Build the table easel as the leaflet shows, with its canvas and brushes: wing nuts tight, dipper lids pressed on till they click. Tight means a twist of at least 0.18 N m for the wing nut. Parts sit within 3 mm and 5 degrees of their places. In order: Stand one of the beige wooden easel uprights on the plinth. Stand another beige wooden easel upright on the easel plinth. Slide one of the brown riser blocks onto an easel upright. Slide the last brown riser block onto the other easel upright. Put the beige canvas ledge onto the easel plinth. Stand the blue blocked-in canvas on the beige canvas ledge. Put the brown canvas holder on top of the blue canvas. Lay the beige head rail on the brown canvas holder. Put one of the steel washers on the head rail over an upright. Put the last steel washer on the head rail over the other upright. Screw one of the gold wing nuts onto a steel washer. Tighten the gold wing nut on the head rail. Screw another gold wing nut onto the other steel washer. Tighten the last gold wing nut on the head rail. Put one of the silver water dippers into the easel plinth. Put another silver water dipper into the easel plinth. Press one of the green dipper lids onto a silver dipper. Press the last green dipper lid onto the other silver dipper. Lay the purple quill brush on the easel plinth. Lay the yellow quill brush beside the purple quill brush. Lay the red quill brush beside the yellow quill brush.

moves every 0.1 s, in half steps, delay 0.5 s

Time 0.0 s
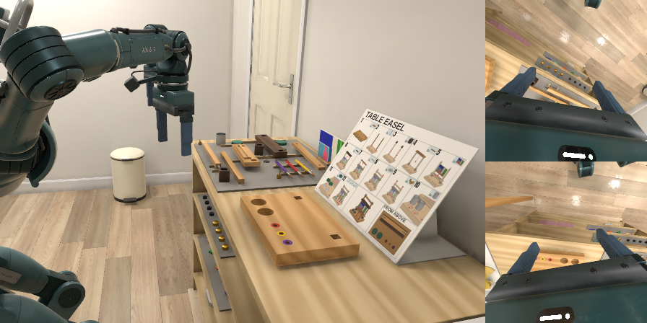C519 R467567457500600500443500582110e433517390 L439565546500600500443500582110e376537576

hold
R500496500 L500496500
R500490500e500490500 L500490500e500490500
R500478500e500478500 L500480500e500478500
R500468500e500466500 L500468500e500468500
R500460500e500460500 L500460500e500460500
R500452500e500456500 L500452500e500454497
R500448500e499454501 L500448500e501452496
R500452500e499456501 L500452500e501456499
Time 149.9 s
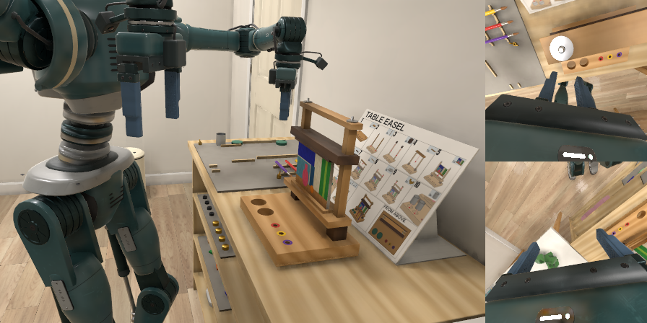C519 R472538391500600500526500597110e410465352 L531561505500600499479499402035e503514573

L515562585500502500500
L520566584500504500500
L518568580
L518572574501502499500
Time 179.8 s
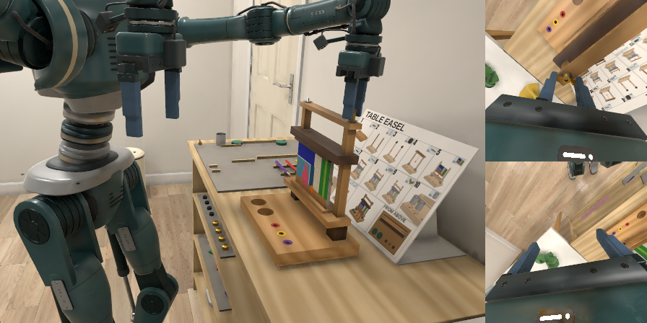C519 R472538391500600500526500597110e410465352 L560544447498600499562502579034e516500506

L500500500500382500500
L500500500500380500500
L500500500500380500500
L500500500500380500500
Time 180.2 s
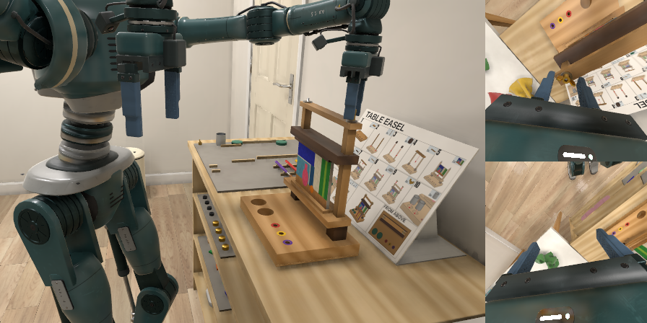C519 R472538391500600500526500597110e410465352 L560544447498600499520502598043e516501506

L500498500500378500500
L500498500500378500500
L500500500500380500500
L500500500500380500500
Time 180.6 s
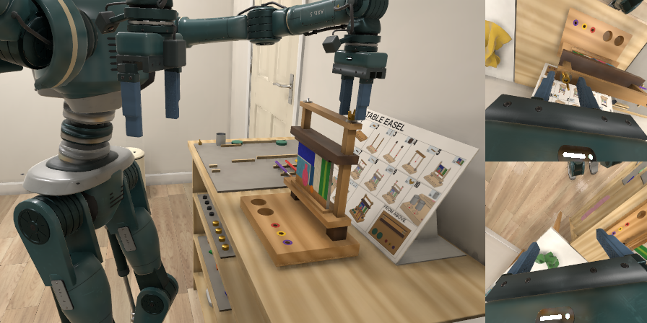C519 R472538391500600500526500597110e410465352 L560544447500600498436501577043e516501507

L501500499500378500500
L501500499500378500500
L500500500500388500500
L500500500500430500500
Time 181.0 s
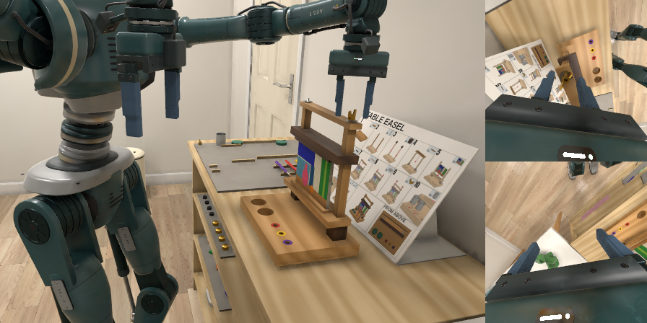C519 R472538391500600500526500597110e410465352 L560544447501600499400501509043e517500508

L500500500500474500500
hold
hold
L500500500500500500480
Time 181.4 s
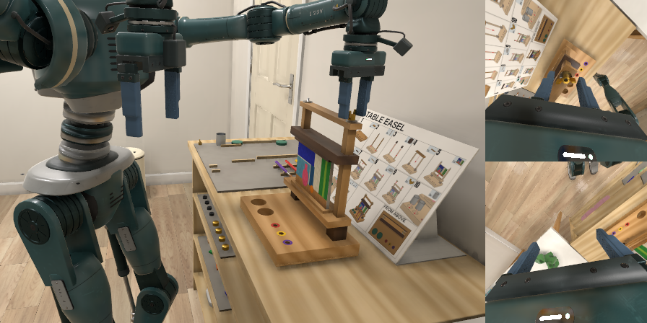C519 R472538391500600500526500597110e410465352 L561544446501600500429500429043e516500507

hold
hold
hold
L500500500500508500500
L500500500500550500500
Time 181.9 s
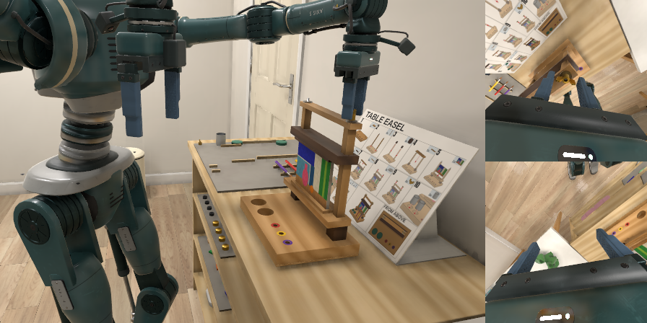C519 R472538391500600500526500597110e410465352 L561544446501600500438500422043e516500507

L500500500499596499500
L500500500499616499500
L500500500500620500500
L500500500501622499500
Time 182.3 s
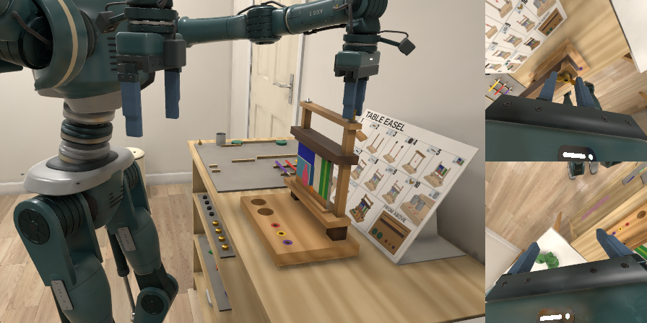C519 R472538391500600500526500597110e410465352 L561544446501600500437500422034e516500507

L499500501501620499500
L499500501500620500500
L500500500500622500500
L500500500500622500500
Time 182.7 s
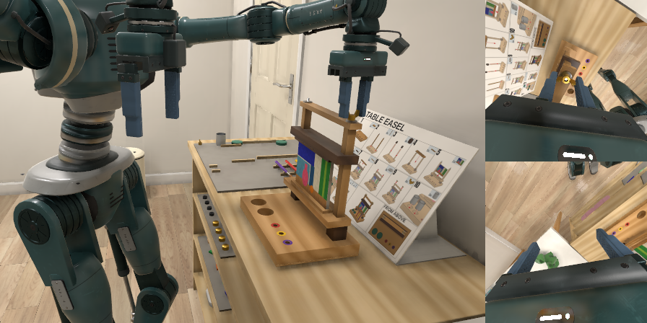C519 R472538391500600500526500597110e410465352 L561544446501600498402500479034e516500508

L499500501500622500500
L499500501500622500500
L501500501500620500500
L501500501500620500500
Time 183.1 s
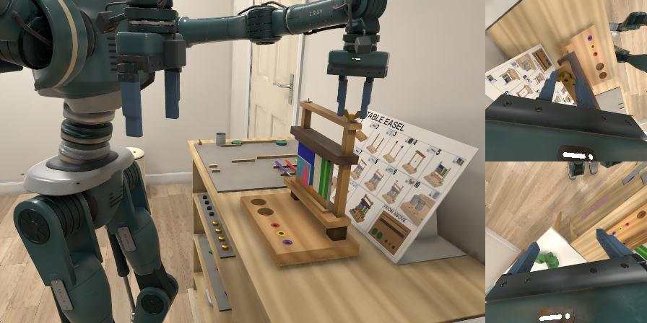C519 R472538391500600500526500597110e410465352 L560544446500600498423501563034e517500508

L500500500501612499500
L500500500501572499500
hold
hold
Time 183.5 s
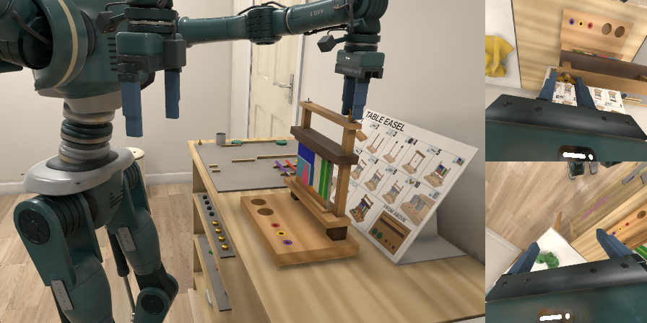C519 R472538391500600500526500597110e410465352 L560544447499600498502502600034e516500507

hold
L500500500500496500515
L500500500500488500509
L500500500501456499500
